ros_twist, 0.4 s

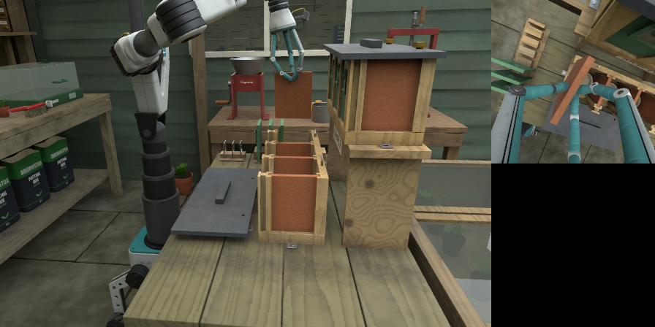R 564 -216 353, 21 -1 -98, -15 -99 -2, 6, tips 0 -14 199, 4 6 197, -4 6 197. Base. Camera 525 -1364 500, -10 93 -36, 100 9 -2

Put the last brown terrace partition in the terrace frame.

twist: {linear: {x: -0.001, y: -0.011, z: -0.043}, angular: {x: 0.01, y: -0.01, z: 0.12}}
gripper: {position: 0.013}
thumb: {thumb_x: 0.000, thumb_y: 0.000, thumb_z: 0.000}
index: {index_x: 0.000, index_y: 0.000, index_z: 0.000}
middle: {middle_x: 0.000, middle_y: 0.000, middle_z: 0.000}
cmd_vel: {linear: {x: 0.000, y: 0.000}, angular: {z: 0.000}}
